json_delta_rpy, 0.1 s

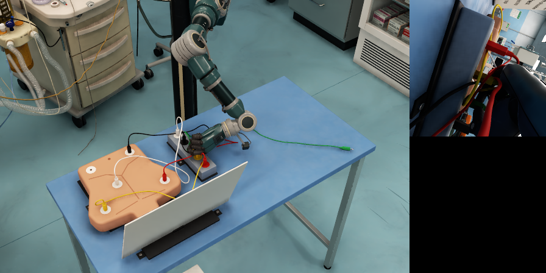R 67 -670 68, -92 17 -35, -19 -98 0, 0, tips 15 37 106, 18 58 109, 7 45 63, -10 43 56, -22 42 51. Base. Camera 369 -1923 1340, -14 71 -69, 98 18 -1

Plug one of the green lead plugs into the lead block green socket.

{"arm": {"position": {"x": 0.0, "y": 0.8, "z": -0.3}}}
